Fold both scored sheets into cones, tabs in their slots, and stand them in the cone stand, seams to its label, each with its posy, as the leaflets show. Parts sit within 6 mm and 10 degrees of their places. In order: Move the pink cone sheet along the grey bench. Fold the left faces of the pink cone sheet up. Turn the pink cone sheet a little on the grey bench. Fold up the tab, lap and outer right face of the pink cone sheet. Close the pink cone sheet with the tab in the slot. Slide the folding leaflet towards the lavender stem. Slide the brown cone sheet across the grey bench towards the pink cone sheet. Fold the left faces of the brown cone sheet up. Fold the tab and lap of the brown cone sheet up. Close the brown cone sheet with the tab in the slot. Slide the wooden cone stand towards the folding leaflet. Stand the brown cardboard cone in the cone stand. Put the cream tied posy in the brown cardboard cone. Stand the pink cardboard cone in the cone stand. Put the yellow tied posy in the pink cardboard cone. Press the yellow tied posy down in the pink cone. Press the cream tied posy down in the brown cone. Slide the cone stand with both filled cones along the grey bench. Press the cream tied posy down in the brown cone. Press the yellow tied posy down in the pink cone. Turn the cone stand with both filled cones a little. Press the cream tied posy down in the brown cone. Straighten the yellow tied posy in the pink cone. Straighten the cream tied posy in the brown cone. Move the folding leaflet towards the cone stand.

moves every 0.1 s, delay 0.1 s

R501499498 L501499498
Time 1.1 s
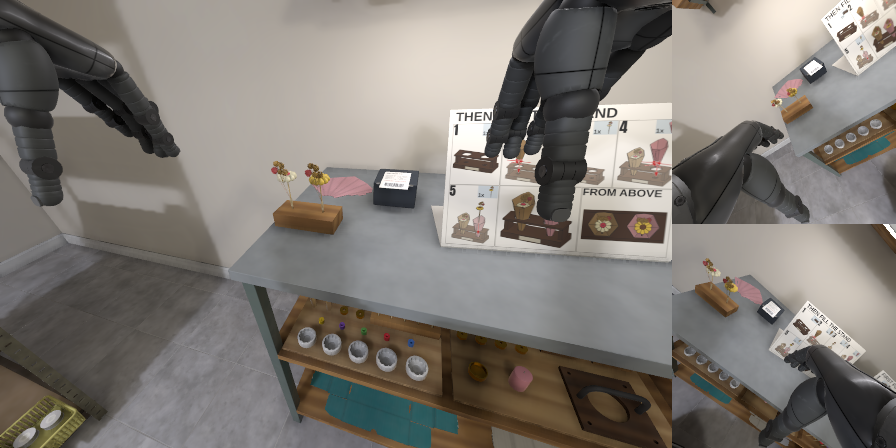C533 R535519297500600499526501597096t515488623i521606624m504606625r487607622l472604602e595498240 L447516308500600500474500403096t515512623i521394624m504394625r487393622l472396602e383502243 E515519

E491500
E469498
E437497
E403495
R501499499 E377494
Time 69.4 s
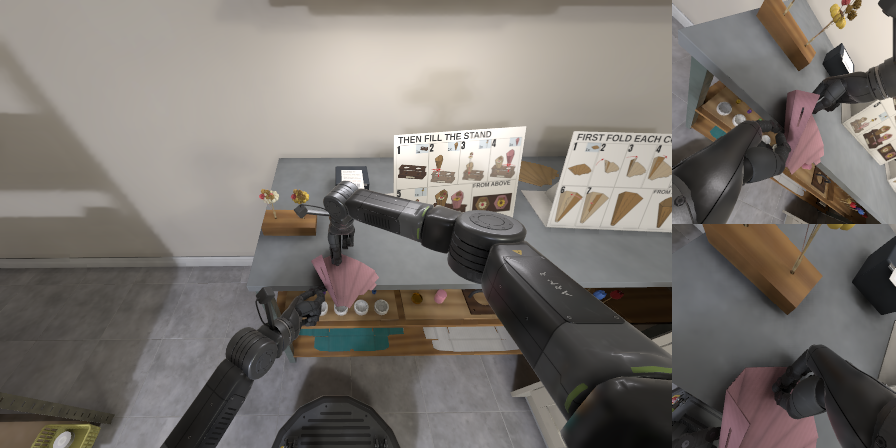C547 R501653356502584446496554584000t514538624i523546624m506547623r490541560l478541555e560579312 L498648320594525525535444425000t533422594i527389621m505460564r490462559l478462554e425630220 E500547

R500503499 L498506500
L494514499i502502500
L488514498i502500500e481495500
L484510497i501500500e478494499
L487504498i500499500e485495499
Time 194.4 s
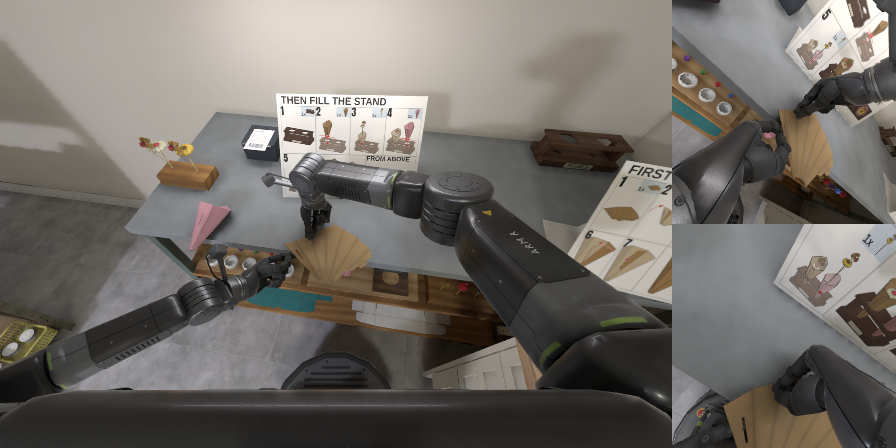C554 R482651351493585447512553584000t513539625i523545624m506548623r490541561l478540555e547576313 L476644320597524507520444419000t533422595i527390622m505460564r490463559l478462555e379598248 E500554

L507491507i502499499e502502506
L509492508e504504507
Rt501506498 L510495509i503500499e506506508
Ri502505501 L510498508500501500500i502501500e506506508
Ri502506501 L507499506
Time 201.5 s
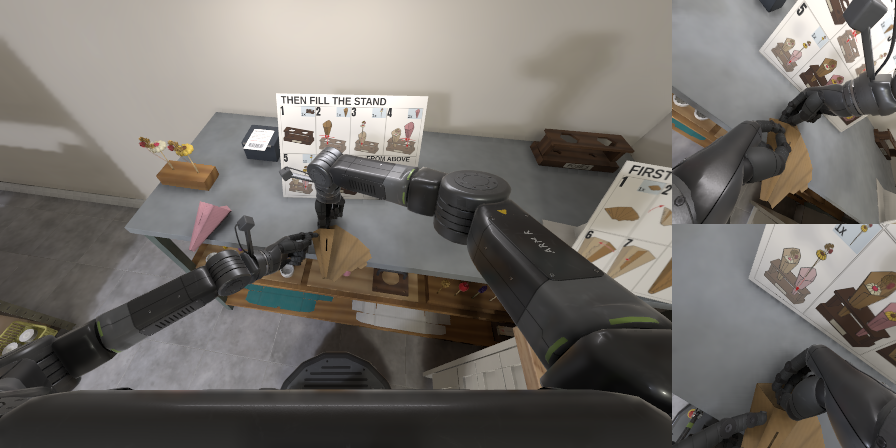C554 R492651356493584447511554584000t514541622i524547623m505549623r490542560l478540554e553576313 L487639332597524507520444419000t533422595i529390622m505460564r491463559l478462555e386603258 E500554

L484502494
L484504494
L483505494
R504505496 L482506493
R504497498 L490509484
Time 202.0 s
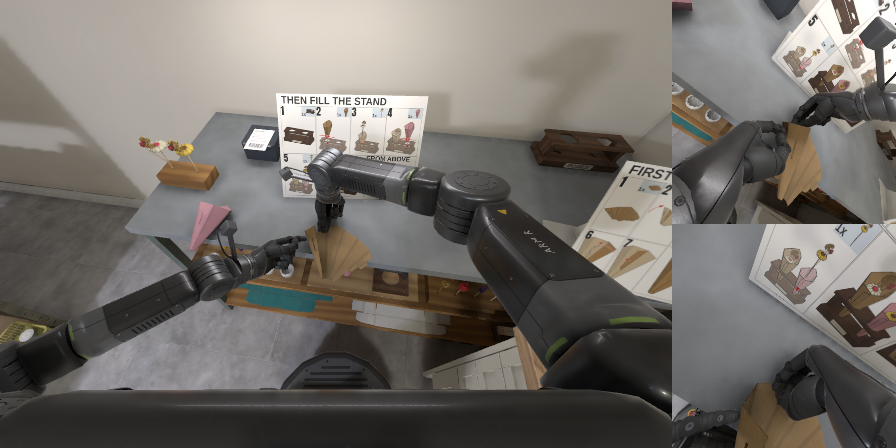C554 R492651356493584447511554584000t514541622i524547623m505549623r490542560l478540554e554576314 L479641329597524507519444419000t533422595i529390622m505460564r491463559l478462555e380597255 E500554

R506490498 L500514475
R518489492 L512519473
R529493485t502516494i497493497m500493496l501500501e538495500 L519522477
R525501487t504531484i494484493m500485491l501500500e528498499 L520518486
R510507493t500491503i500502501m501499501r500499506l501499505 L516511495
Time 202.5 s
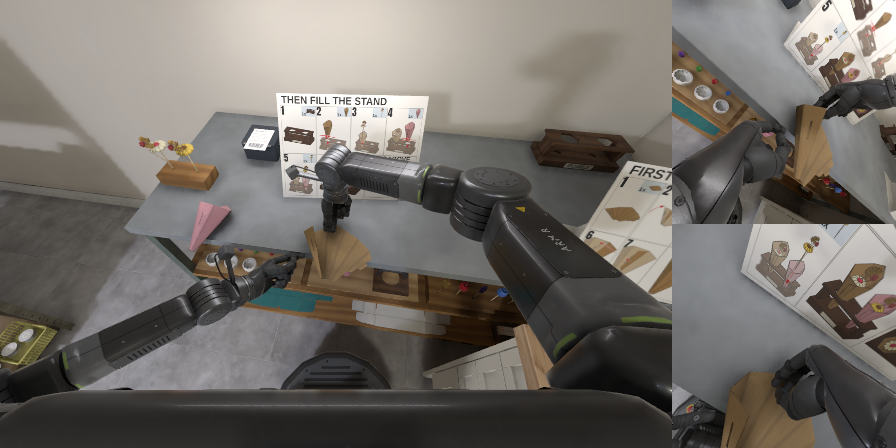C554 R500648352493584447512554583000t515547620i526550624m505551624r490542560l478540555e565574313 L481649318597524506519444419000t533422595i529390622m505460564r491463559l478462555e384605245 E500554

R500511498t499487504 L511505499
R499512500t497489503 L509502500e506506502
R501508499t499491502l500500501 L512498500
Rt500492502m500504502 L517495500
Rt500492502 L515493500
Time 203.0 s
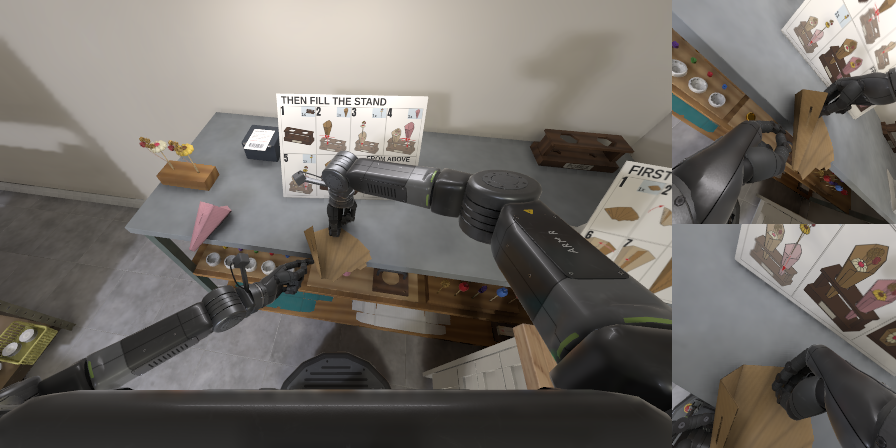C554 R500651352493584447512554583000t515542621i524547624m505547624r490541566l479539559e564576313 L488651318597524507519444419000t533422595i529390622m505460564r491463559l478462555e389609246 E500554

Rt500492502 L508492500
Rt500497500 L502491500
Rt501506497i500501500m500500499r500500499l500500499 L500489500
Rt503524490i498494497m499493495r500500497l500500498 L502489501i500499499
Rt505535481i496487493m499487491l501500497 L504489501i501500499
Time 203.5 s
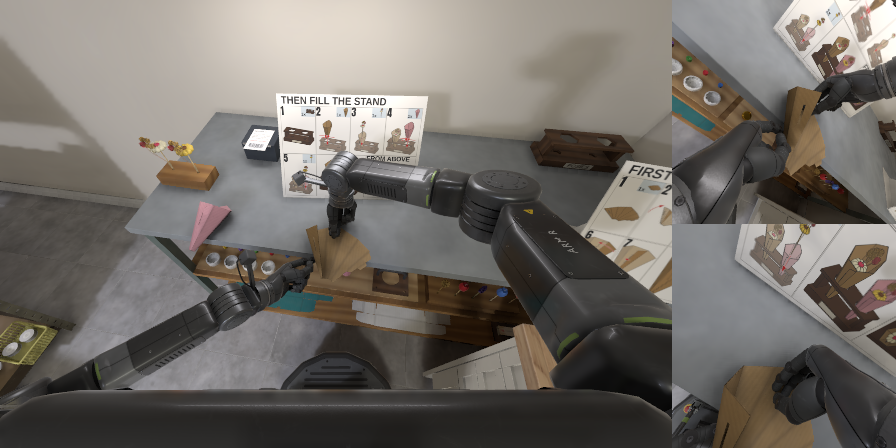C554 R500651352493584447512554584000t515537622i523546623m505545622r490541565l479539559e564576313 L490647318597524507519444419000t533422595i528390622m505460564r491463559l478462555e389609245 E500554

Rt505530483i497490494m500490493r500500497l501501497
Rt504519490i499493496m501495497r500500497 L502497500
Rt502511495i503495498m499498499r500500497l501501498 L498506500i502501501
Rt500503498i504499500m499502501r500500497l500500498 L495514500
Rt499494501i501506503m500506503l500500498 L488515499i501502501
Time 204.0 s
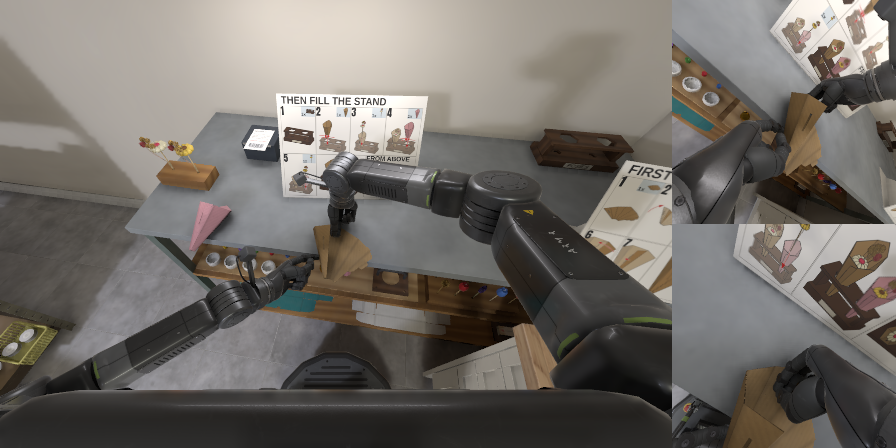C554 R500651352492584446512554583000t515542620i524545622m504543621r490541561l479540555e564576313 L490647318597524507519444419000t533422595i529389621m505460564r491463559l478462555e389609245 E500554

Rt499491503i502508504m501508505r500501497l500500498 L484510499i500501500
Rt499493502l500501498 L488505500
Rm500507504r500501499l500501500 L495501500i499499500
Rt500505498i501504501m499503501r500500502l500500501
Rt503522491i499496498m499495497
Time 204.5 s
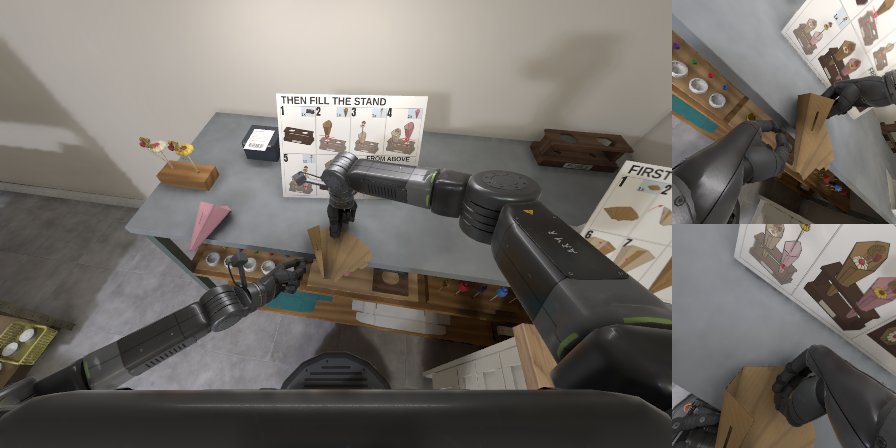C554 R500651352492584446512554583000t514533622i523546623m505545622r490542558l478541553e564576313 L485651318597524507519444419000t533422595i529390621m505460564r490463559l478462555e386607245 E500554

Rt505535481i497489493m499489492r500501500
Rt505533482i497489494r500501498l500501499
Rt505526485i498490494m499492494r500501497l500501498 L500499500
Rt503518490i501492496m499495496 L495497500
Rt502510495i503496499m497499499r499501498l500501498 L489493501
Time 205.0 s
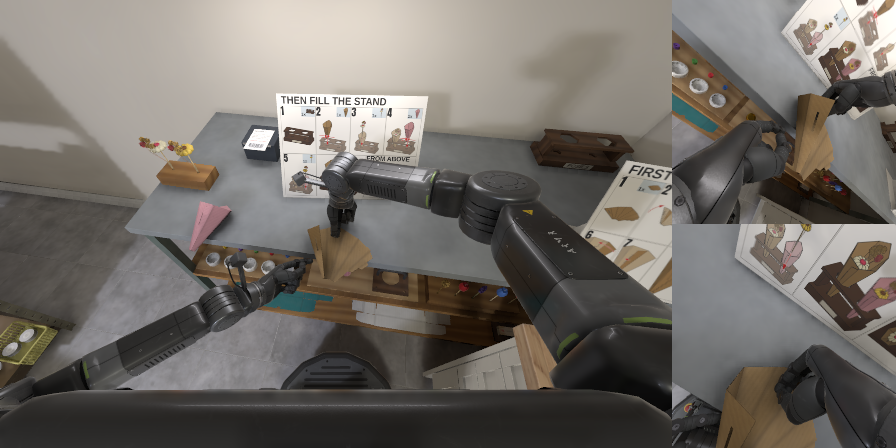C554 R500651352492584446512554583000t514541619i519547623m506544621r490542557l478541552e564576313 L485650318597524507519444419000t533422595i529390622m505460564r491463559l478462555e385606245 E500554

Rt500502499i503501501m497503502r499501498l500501498 L488487504
Rt499494501i502507503m498507504r500501498l500501498 L490483509
Rt499490502i503509504m500509505 L494486517
R502503499r500499502l501499502 L497493523
R502496501r500499503l501498503 L499498523e500494522
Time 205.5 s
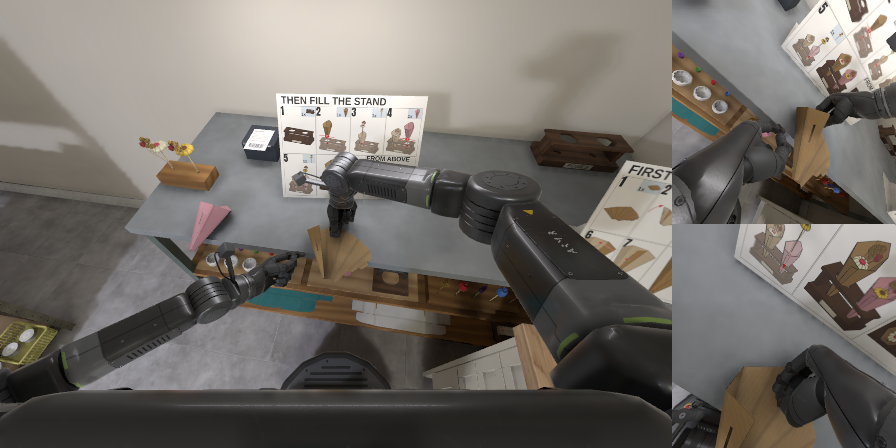C554 R500651352493584446512554583000t514535620i523546623m504545623r490543555l478542549e564576313 L480645323597524507519444419000t533422595i529390622m505460564r491463559l478462555e381600251 E500554

R502489505t502513496i500501500m499499499r500499504l501498504 L500500519e500496518
R503489513t504530487i497491494m499489493 L501499514e501498513
R503493517t506536482i495483490m499483488r499500500l500501500 L503499509e503500509
R502501512t504524488i496488494m498488492r500501497l500501498 L503498505
R502507504t501516492i498492496m497492495 L502499501
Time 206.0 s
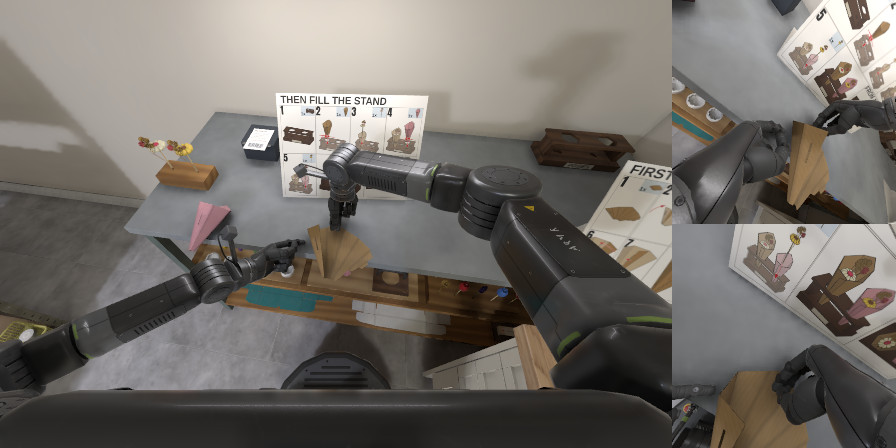C554 R501648357493584446512555583000t516544618i522548624m507546622r490542558l478541553e562574313 L480645330597524506519444419000t533422595i529390622m505460564r491463559l478462555e382599256 E500554

R501511499t497487504i505505503m498507504r500498508l501498507
R501510499t497490504
R501507499t497490504i501507503m497507504 L503499500
Rt499494502 L506500502
Rt500498501i502508503m500505503 L510501504
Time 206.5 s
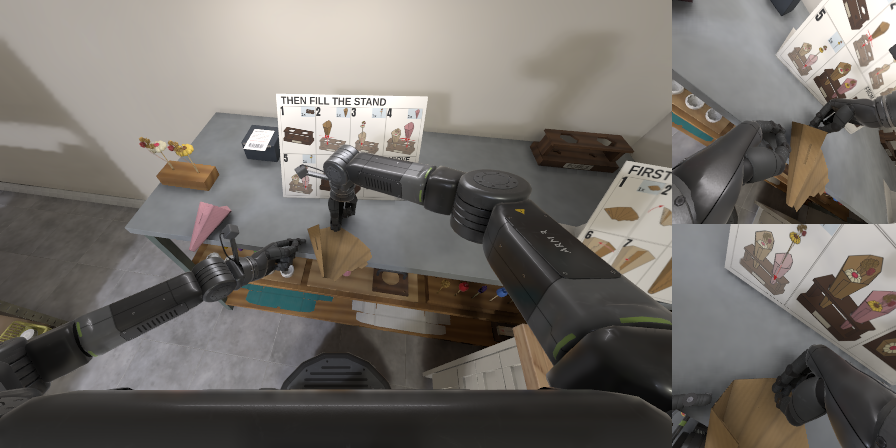C554 R501651358492584447512554583000t513534622i523545624m505547624r490540565l479539559e560576314 L480645331597524507519444419000t533422595i529390622m505460564r491463559l478462555e383600258 E500554

Rt501499501i502508503 L512500505
Rt501497501i502507502m501505502 L512496503
Rt502512496i500500499m500498498r500500499l500500499 L511491501
Rt504528488i498493496m499491494r500500497l500500497 L511489500
Rt506538479i496488492m498486490l501500497 L513489499
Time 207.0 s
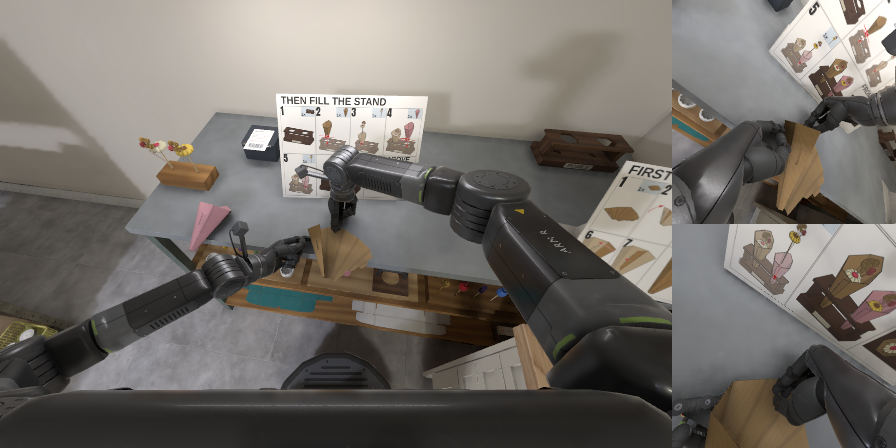C554 R501651358492584447512554583000t514535622i522543623m505545622r490540565l479539559e560576313 L485643332597524507520444419000t533422595i528389621m505460564r491463559l478462555e386604258 E500554

Rt505529486i498493495m498491495r500500497l501501497 L517490499i501500500
Rt503521490i499497497m498497498r500500497l501501498 L520492499
Rt502512495i501499499m498500500l500500498 L522494500
Rt501503498i503502501m500504502r500501497l500500498 L523496500
Rt500494502i502508504m501508505l500500498 L521498500
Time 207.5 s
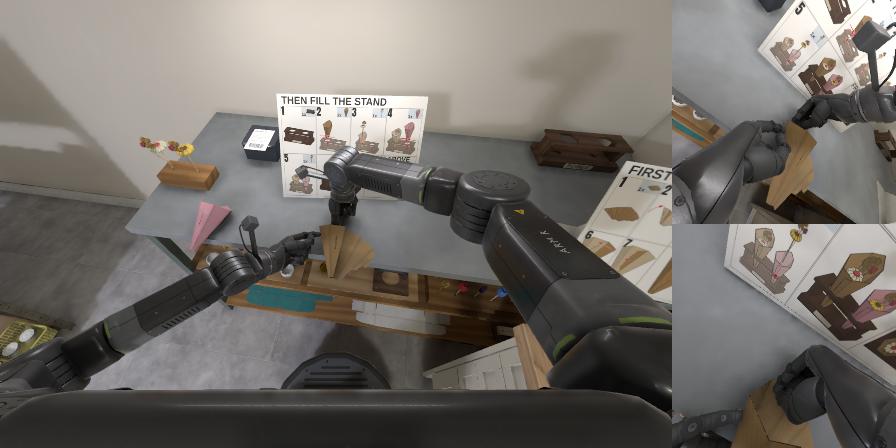C554 R501652358493584446512554583000t514539621i523544622m504543621r490540560l479540555e561576314 L493639332597524507520444419000t533422595i529389621m505460564r491463559l478462555e393609259 E500554

Rt500495501i502508503r500501497l500501498 L516500499
Rr500501498 L510501499
Rt500499500r500501500l500501500 L507501500i499501500
Rt501507499i501503502m500504502r500500502l500500502 L504501500
Rt503523491i499495498m499496497
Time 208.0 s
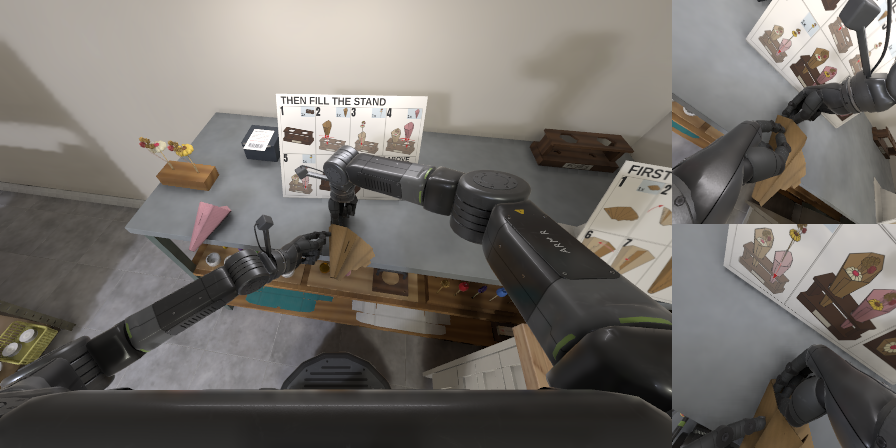C554 R501651358493584446512554583000t514534622i522545623m505544622r490542558l478541553e560576314 L499639332597524507520444419000t533422595i529389621m505460564r491463559l478462555e396612260 E500554

Rt506536481i497488493m499490492r499500500l501500500 L500499499i499502500
Rt506535480i496488492m500489492r500501498l500501498 L496497499e492494503
Rt506532482m500490493 L489497500
Ri497486492m499489493r500501498l500501498 L484500500
Rt506532482r500501498 L482502500
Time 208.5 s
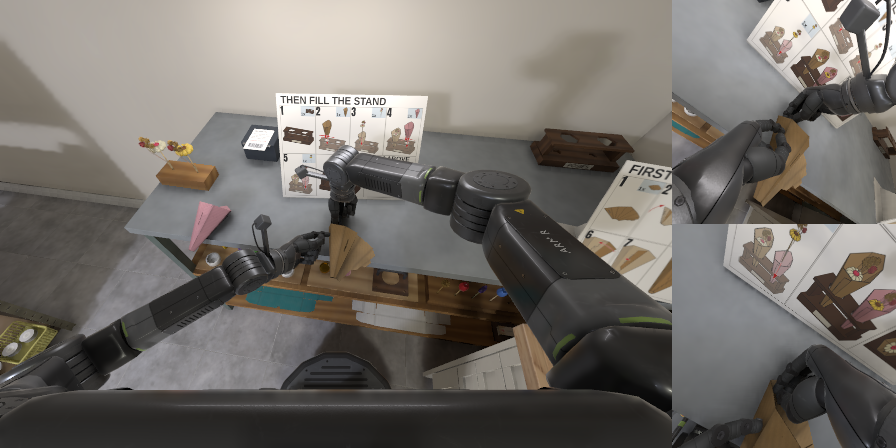C554 R501651358493584446512554583000t514541621i522544622m505542620r490542558l478542552e560576313 L496638332597524507520444419000t533422595i528391621m505460564r491463559l478462555e392609260 E500554

L483504500
Rt506533482i496485492 L481504500i500500501
R502502498 L479502500
R502495500t505526486i498490494m499493495r500501498l500501498 L476495499
R502486503t503519491i499494497m499496498 L474488499
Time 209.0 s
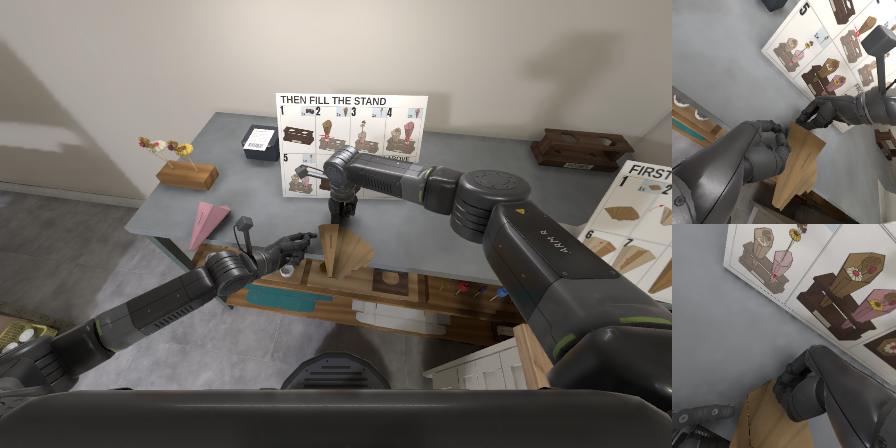C554 R501651358493584446512554583000t514541621i522545623m505543621r490543556l478542551e561575313 L485640332597524507519444419000t533422595i528390622m505460564r491463559l478462555e384602258 E500554

R504479505t501510495i500497498m499500500r499501498 L475482500
R505475503t500501499i501500500m498503502r499501498l500501498 L477479500
R506475502t499493501i500504502m498506503l500500499 L480477499
R508475502i501503502r500499502l501499502e508485503 L481477499
R516476500r500499504l501498504e516485502 L485476500
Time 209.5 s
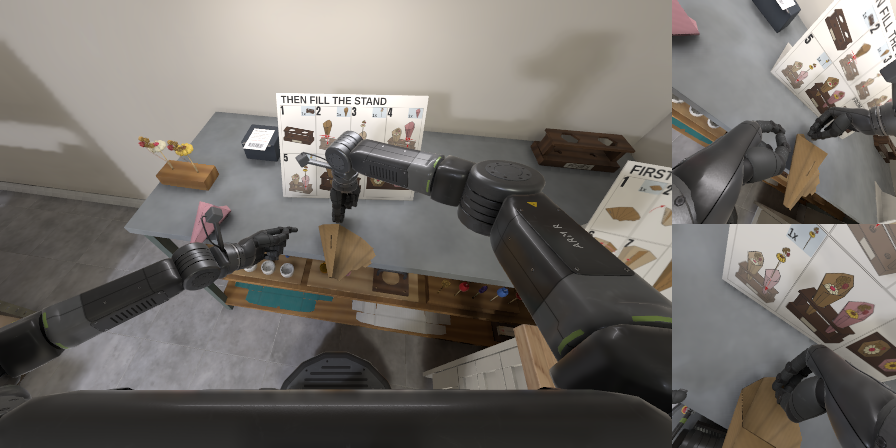C554 R503641359493584446512554583000t515538621i524550625m504549624r490544553l477543548e564570314 L473631332597524507519444419000t533422595i528391622m505460564r491463559l478462555e375588257 E500554

R524475498t501513496i498492497m500494497r500498505l501498505e525486500 L489475500
R530475495t504529487i495484492m499485491e531487498 L492475500
R529475495t505535481i494482490m499483488r500500501l501500500 L493475500
R518484497t504523487i497486492m498489492r500501497l500501498 L496484499
R507493498t499492503i505503501m499506503r500498507l501498506
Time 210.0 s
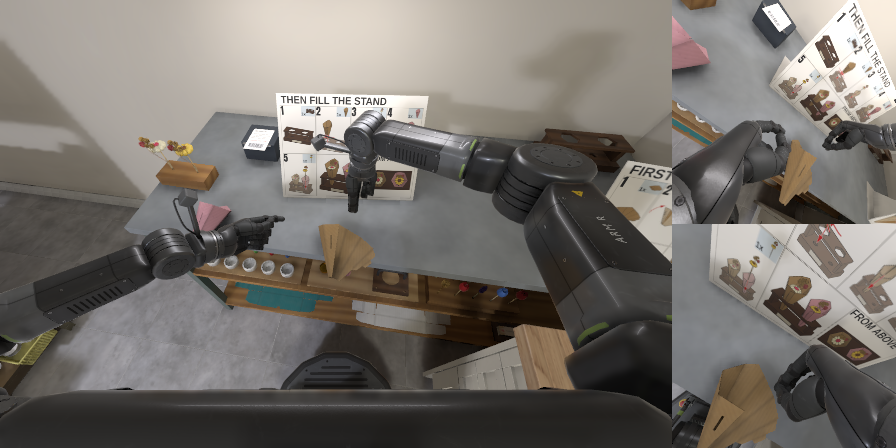C554 R515629358493584446512554583000t515544620i521549625m507546623r490542558l478541553e577563313 L467619333597524507520444419000t533422595i528391622m505460564r491463559l478462555e370579256 E500554

Rt499492504i503504502m498507504
Rt498493503i502504502
R501499499t499497502i501501501m499502501l500500502
hold
Ri500499499
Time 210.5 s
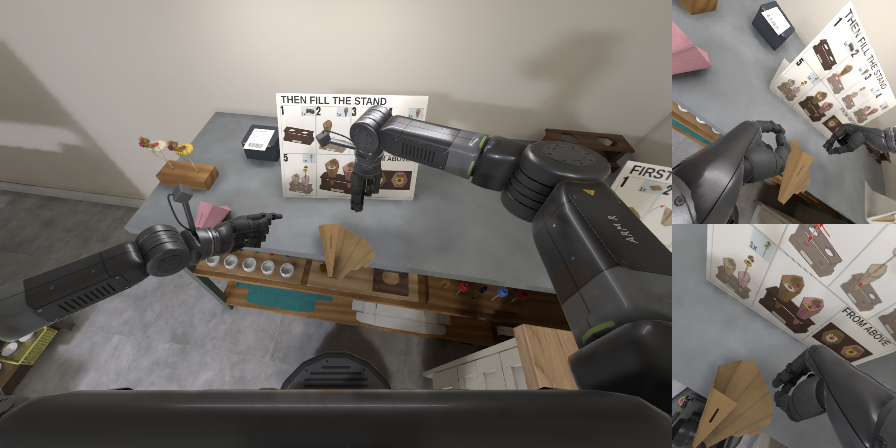C554 R515629358493584446512554583001t514537623i525553626m505553626r490540566l479539559e577563313 L467619333597524506519444419000t533422595i528391622m505460564r491463559l478462555e370579256 E500554

Rt500501500m501499499 L501498498
R501499499t500502500i499499499 L501498498
Ri499499500
Rt501502501m500499500
Rt501502501
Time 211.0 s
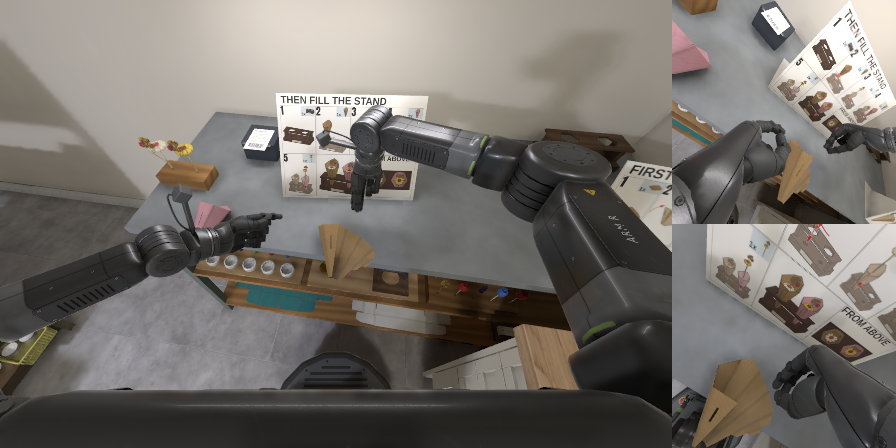C554 R515629358493584446512554583000t514539624i524551626m506551625r490540566l479539559e577563313 L467619333597524506519444419000t533422595i528391622m505460564r491463559l478462555e370579256 E500554

Rt501503501
R498503500t501506498i499496499m500496498 L505505499
R492511502500499500500t503523490i497488495m499489494r500501498l500500498 L512515498500499500500
R487517503500498500500t505534481i495483491m499484489r500500497l501500497 L517524498500498500500e513527501
R485519503500498500500t504529484i495485492m499486491r500500497l501501497 L519527498500497500500e516530500
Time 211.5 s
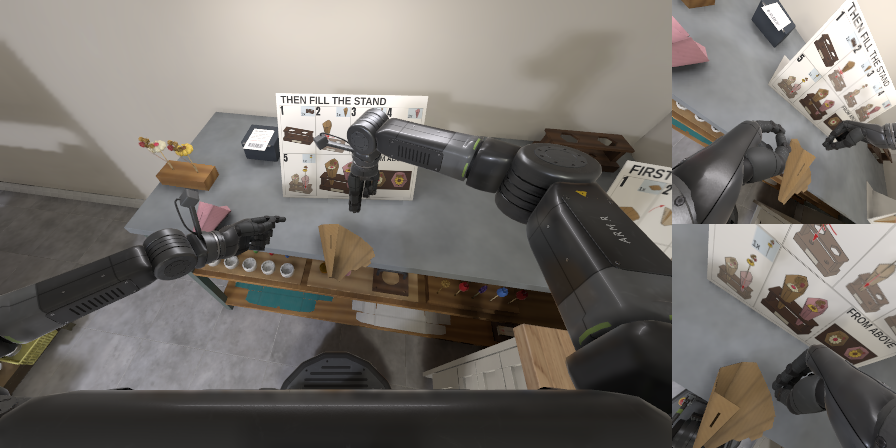C554 R512633359493584446511555583000t515546623i524549625m505547624r490540564l479539558e573566314 L471624332597524508520444420000t533422595i528391622m505460564r491463559l478462555e373585257 E500554

R482522501t502518491i497491496m500492496r500500497l501501497 L519528497
R477529496t501507496i498495498m500498499r500500497 L520532495
R479531494t499499500i499499500m501502502r500500497l500500498 L520532495
R488528494t499495501i499500500m502504502r500501497l500500498 L520527497
R498523496l500500498 L516518499
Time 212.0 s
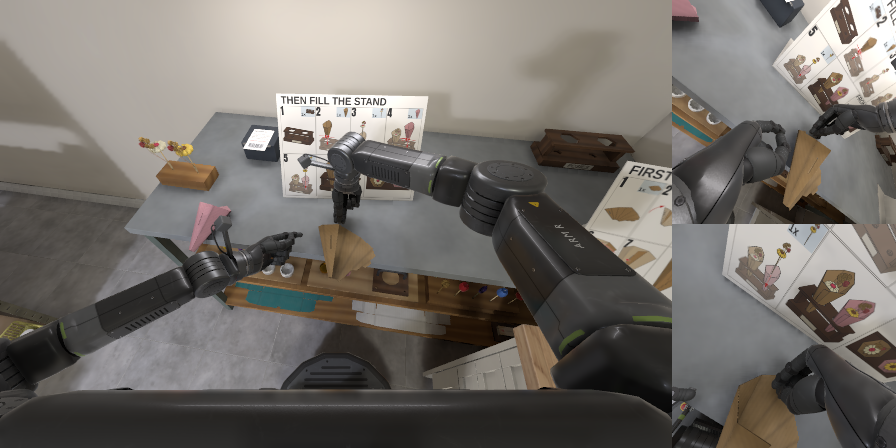C554 R503647358494584445510555583000t516546622i525551626m505546623r490540559l479540554e563573314 L481640331597524509521444420000t533422595i528391622m505460564r491463559l478462555e382600256 E500554

R502518498r500502499l500501499 L511509499
R501512499m500503502r500501501l500500501 L508503499
R501508498t499498500m499504502 L509501499
Rt499498500i501503502 L511501501
Ri502504502r500500501 L513500504
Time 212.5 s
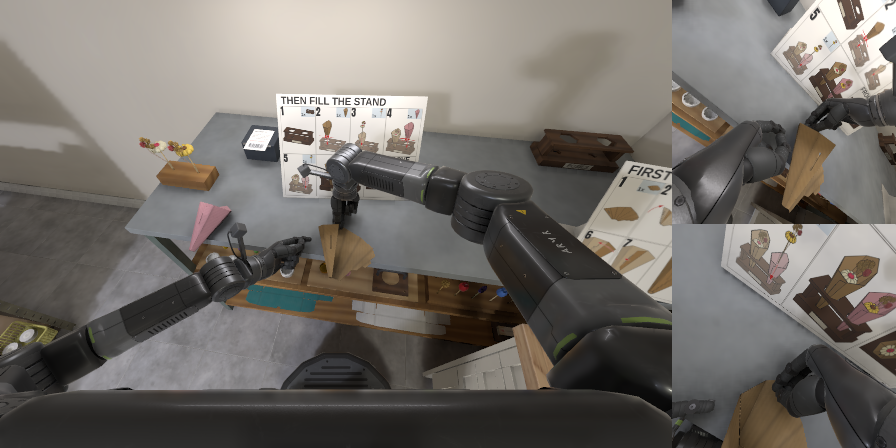C554 R503651359493584446510554584000t514543622i523546624m505546623r490542559l478540554e561576314 L485643331597524509522444420000t533422595i528391622m505460564r491463559l478462555e387605256 E500554

Rt499499500i502505502 L513497504
Rt499499499m500504502 L513493503
Ri503507502l501500501 L514490501
L515490500
Rm499504502 L518492500
